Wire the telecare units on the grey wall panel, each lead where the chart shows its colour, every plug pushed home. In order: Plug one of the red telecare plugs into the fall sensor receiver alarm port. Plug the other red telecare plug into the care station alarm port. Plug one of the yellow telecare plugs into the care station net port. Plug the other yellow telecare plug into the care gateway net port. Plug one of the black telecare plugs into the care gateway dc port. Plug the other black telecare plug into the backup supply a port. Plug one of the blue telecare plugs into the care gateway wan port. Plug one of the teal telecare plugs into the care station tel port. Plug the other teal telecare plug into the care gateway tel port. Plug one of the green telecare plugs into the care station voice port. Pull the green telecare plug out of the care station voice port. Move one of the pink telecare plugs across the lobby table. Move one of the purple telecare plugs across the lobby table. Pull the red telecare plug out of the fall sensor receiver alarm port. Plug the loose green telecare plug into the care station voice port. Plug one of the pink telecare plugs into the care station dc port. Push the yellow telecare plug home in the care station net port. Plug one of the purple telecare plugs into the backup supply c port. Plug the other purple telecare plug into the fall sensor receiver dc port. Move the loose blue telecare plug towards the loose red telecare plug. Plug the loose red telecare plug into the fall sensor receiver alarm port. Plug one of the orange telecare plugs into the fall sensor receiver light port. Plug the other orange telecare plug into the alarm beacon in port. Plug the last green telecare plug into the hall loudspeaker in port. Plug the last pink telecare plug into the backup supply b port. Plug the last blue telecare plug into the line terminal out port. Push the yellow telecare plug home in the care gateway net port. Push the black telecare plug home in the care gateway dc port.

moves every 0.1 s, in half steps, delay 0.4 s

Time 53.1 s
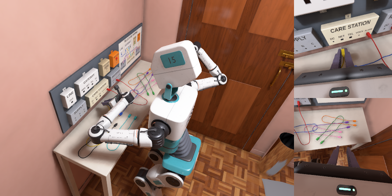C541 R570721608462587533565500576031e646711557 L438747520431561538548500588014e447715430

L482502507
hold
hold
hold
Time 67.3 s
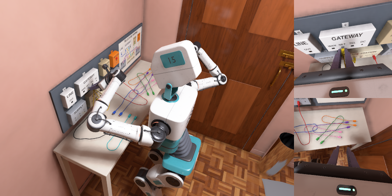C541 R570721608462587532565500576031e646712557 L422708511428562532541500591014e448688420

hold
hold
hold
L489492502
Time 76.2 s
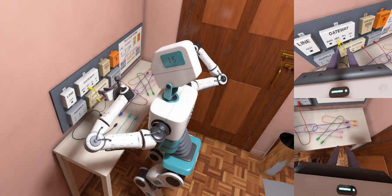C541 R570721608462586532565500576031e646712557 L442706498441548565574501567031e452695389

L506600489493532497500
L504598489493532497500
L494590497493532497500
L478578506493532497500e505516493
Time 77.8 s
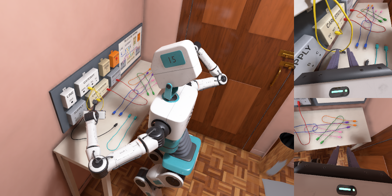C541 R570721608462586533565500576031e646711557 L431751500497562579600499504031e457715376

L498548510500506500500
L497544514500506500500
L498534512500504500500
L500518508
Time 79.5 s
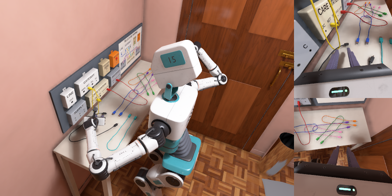C541 R570721608462586533565500576031e646711557 L432766504504556583600500495035e457725379

L500502500
hold
hold
hold
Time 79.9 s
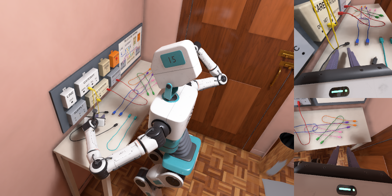C541 R570721608462586533565500576031e646711557 L432768507507553584600500491035e457727381

hold
hold
hold
hold
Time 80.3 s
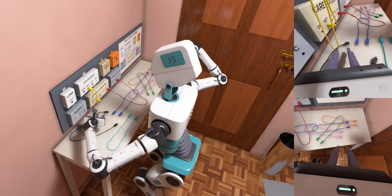C541 R570721608462586533565500576031e646711557 L432769507508553584600500491035e457727381

hold
L499494494500498500500
L499488484502496500500
L499480475504494499500
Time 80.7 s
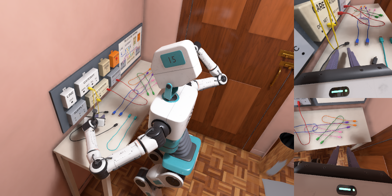C541 R570721608462586533565500576031e646711557 L432769507508553584600500491035e457727381

L498474467506492499500
L497480461512494500500
L498488457518498499500
L498496459519500497500
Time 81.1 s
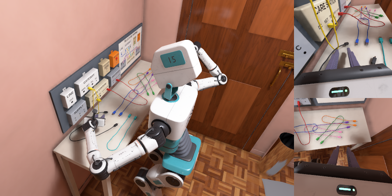C541 R570721608462586533565500576031e646711557 L432767505506552585600500493035e458726377

L496498467516500499500
L497500481510500500500
L499500494
hold
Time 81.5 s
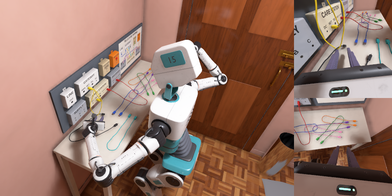C541 R570721608462586532565500576031e646711557 L432763496503543590600500497035e466727368

hold
hold
hold
hold
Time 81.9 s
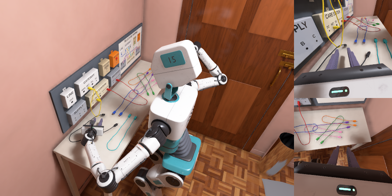C541 R570721608462586532565500576031e646711557 L431763492503538593600500497035e468728366

L507508503498494500522
L515514509498486502500
L516514511498484502500
L514512511498486500500
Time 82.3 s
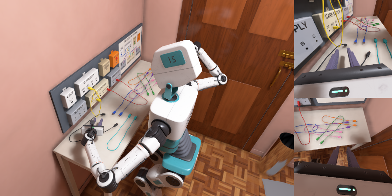C541 R570721608462586533565500576031e646711557 L431763492503538593600500497035e468728366

L512512512498488500500
L510514512496486499500
L512512510498486500500
L513508515500490500500
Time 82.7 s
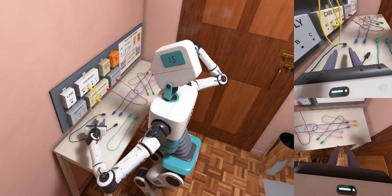C541 R570721608462586533565500576031e646711557 L434765494495539592600500505057e468726365

L509506518500490498500e492510511
L506506522498490498500e496528511
L502504521500490500500e502542513
L501506518500488500500e504544513
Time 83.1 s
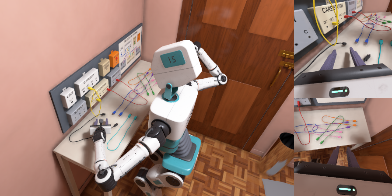C541 R570721608462586533565500576031e646711557 L437768497485541590599501516057e466723366

L501506518500488500500
L501506529500486500500
L498508542500482500500
L493508548500484500500
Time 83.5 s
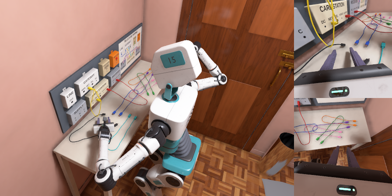C541 R570721608462587533565500576031e646711557 L438770501479541589597500523057e466730369

L487506546
L487506536
L491504527
L495502515
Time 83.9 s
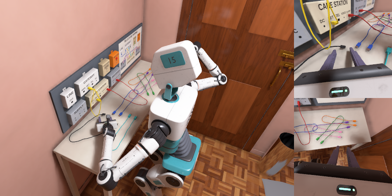C541 R570721608462587533565500576031e646711557 L438771507471541586595500532057e466740375

hold
hold
L500498500500500502465
hold
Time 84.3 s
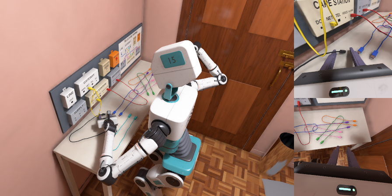C541 R570721608462587533565500576031e646711557 L436772516468541585593500536057e464746383

hold
hold
hold
hold
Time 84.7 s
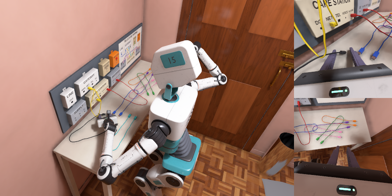C541 R570721608462586533565500576031e646711557 L435772516467541585593501536057e463747384

hold
L500498500
L500494500
L500490500
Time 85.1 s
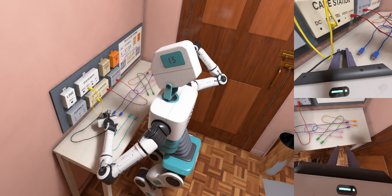C541 R570721608462586533565500576031e646711557 L435772516467541585593501536022e463747384

L500490500
L500494500
hold
hold
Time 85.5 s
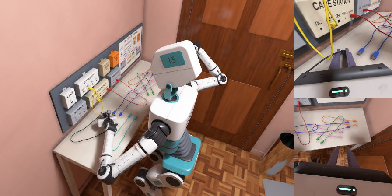C541 R570721608462586533565500576031e646711557 L436772516467541585593500536022e463746384

L500500500500500500478
hold
hold
hold
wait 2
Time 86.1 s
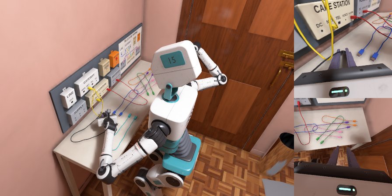C541 R570721608462586533565500576031e646711557 L436770516467541585593501536022e463746384

hold
hold
hold
hold
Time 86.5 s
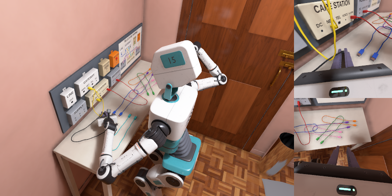C541 R570721608462586533565500576031e646711557 L436770516467541585593501536012e463746384

L504492501500498500500
L508480500502496500500
L514464501500494500500
L520450504500492500500
L523436508500486500500
L524426511500484500500
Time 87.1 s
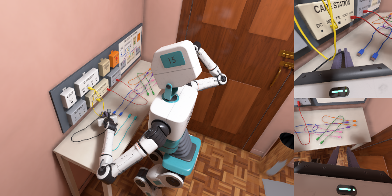C541 R570721608462586533565500576031e646711557 L436769517466541585593500537012e463746384

L526420513500482500500e473498566
L525416517500480500500e468492583
L521418516502478500500e472490594
L518424514504478503500e476484593
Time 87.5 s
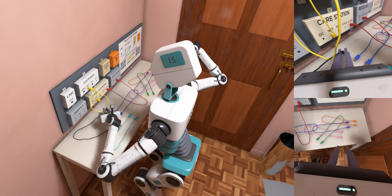C541 R570721608462586533565500576031e646711557 L440759517461541583590500543012e462747388

L510434512507478505500e468452571
L504446511509478508500e453396546
L500450508508478510500e454364540
L499444508510476510500e468354549
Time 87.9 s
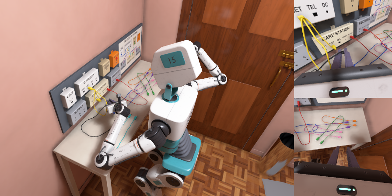C541 R570721608462587533565500576031e646711557 L445741520449540576583500555012e456746405

L496438509514474513500e488360565
L494442509513474517500e505372568
L492452511515476519500e520382567
L486466512516480521500e532378559
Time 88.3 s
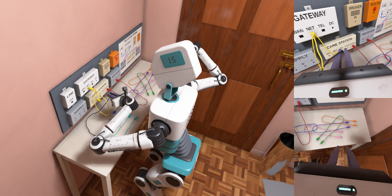C541 R570721608462587533565500576031e646711557 L447726523433530568571501570012e446719422

L480482510516484523500e546380558
L474492509518488526500e559394564
L471498511517488528500e565420575
L470498510515488527500e562454579
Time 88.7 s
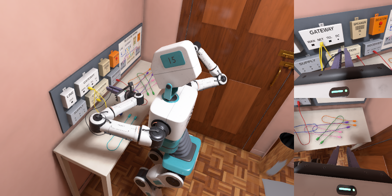C541 R570721608462587533565500576031e646711557 L445715525418513556557500583012e450691436

L471498511515488527500e555482576
L474498509513490527500e544504567
L478500508512492525500e532518557
L484500507509494518500e521518539
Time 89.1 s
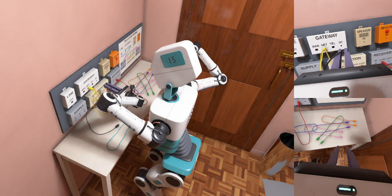C541 R570721608462586533565500576031e646711557 L439713528413487548548500588012e463673452

L491500504504496511500e512514523
Le504506509
hold
hold
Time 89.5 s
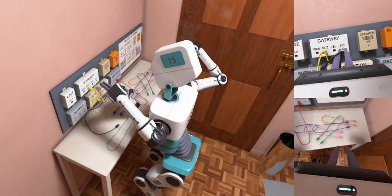C541 R570721608462587533565500576031e646711557 L434712530415465540542500591012e471676464

hold
L498496502
L496490501502500498500
L493486503
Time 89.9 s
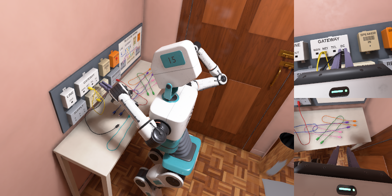C541 R570721608462586533565500576031e646711557 L433712530416462538541501591012e472676465

L493486503
L493492503
L493498503
L491500502
L491500502
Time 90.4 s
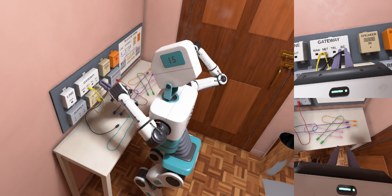C541 R570721608462586533565500576031e646711557 L432710531415462538541499591012e471675464

L493500505
L493500505
L491500504
L487500506
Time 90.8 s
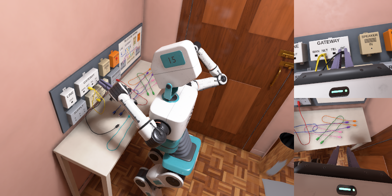C541 R570721608462586533565500576031e646711557 L430709531415462538541499591012e471675463

Le506498503
L486500508
hold
hold
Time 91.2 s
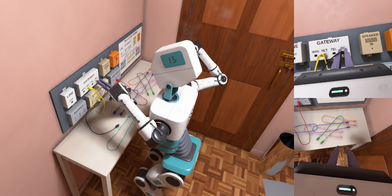C541 R570721608462586533565500576031e646711557 L430709531415462538541499591012e471675463

L495500503
L502500500
L504500501
L502496500
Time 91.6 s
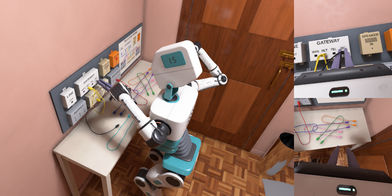C541 R571721608462586533565500576031e646711557 L430709532415462537541499591012e472675464

L498496502
L491500502
L491500504
L487500504
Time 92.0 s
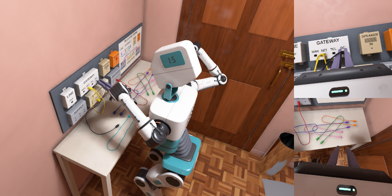C541 R570721608462587533565500576031e646711557 L430709532415462538541499591012e472674464

L487502506
hold
hold
hold
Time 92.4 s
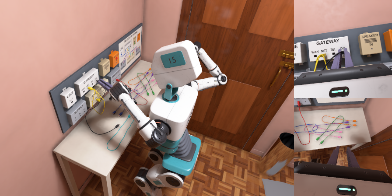C541 R571721608462586533565500576031e646711557 L430709532416462538541499591012e472674464

hold
L491506506
L486506508
L478506510
L473506513
L473506513
hold
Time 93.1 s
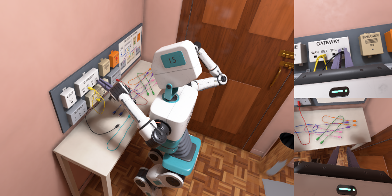C541 R571721608462586533565500576031e646711557 L429708532416461537541499591012e472675464

hold
hold
L491504504e504492499
L502502500
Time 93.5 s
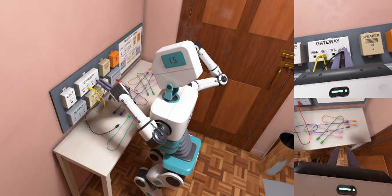C541 R571721608462586533565500576031e646711557 L428708532416461537541499591012e471675464

L504502501
L504502501
hold
hold
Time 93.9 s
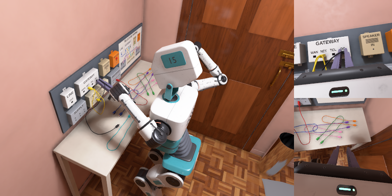C541 R571721608462586533565500576031e646711557 L428708533416461537541499591012e472675464

L502502502498500500519
L500502502
hold
hold
hold
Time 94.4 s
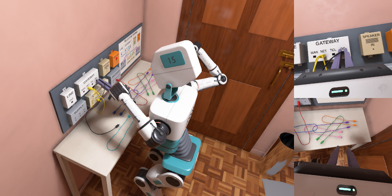C541 R570721608462587533565500576031e645711557 L428708533416462537541499591012e472674464

hold
hold
hold
L507502497499500496500
L515506495498500491500
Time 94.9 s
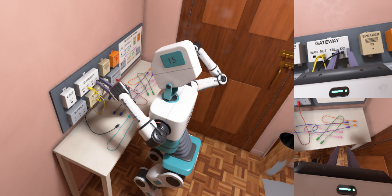C541 R570721608462586533565500576031e646711557 L428708533415462538541500591031e472674464

L526514493494500487500
L535520488492500480500
L539520487489500473500
L539518485487500471500
L539516485486500469500e501470472
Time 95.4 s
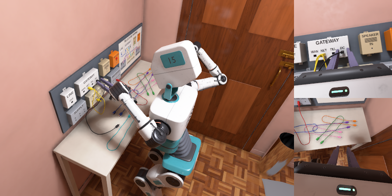C541 R570721608462587532565500576031e646711557 L431710532413468539541500591031e472672463

L537514487486500469500e510460471
L537514487486500469500e516458470
L538516485486502469500e506468467
L536518482486506469500e490478455
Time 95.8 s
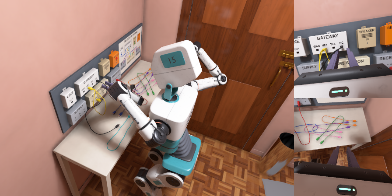C541 R570721608462587532565500576031e646711557 L440714529409492541541500591031e472667457

L533522478485510471500e481484448
L530524473487514473500e475490438
L530524471486518475500e463504428
L528526469486522475500
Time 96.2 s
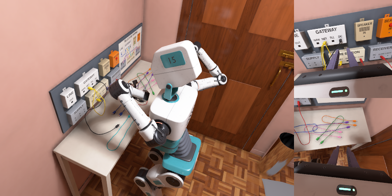C541 R570721608462587532565500576031e646711557 L448718525411518542543500590031e472660449

L528528469484522477500
L528526471484520479500
L525522474485518481500
L518518479488514486500
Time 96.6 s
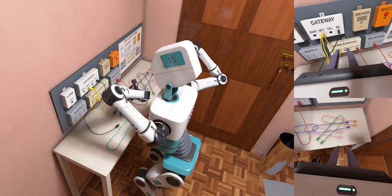C541 R570721608462586532565500576031e646712557 L455723519423540550555500584031e465660434

L513512486494510491500
hold
hold
L500500500498500500500
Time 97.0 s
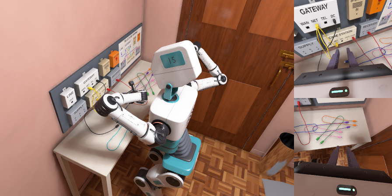C541 R570721608462586532565500576031e646712557 L460728513436554555565500576031e462661422

hold
hold
hold
L500486500
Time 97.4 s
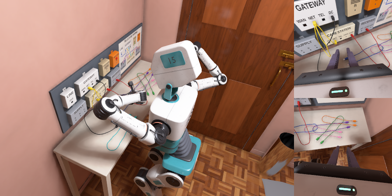C541 R570721608462586532565500576031e646712557 L461729512439557555567500574031e461662418

L498468500e512484482
L498456498500504500500e513484466
L497456493500510500500e506494448
L496478487500520500500
L494504478500528500500
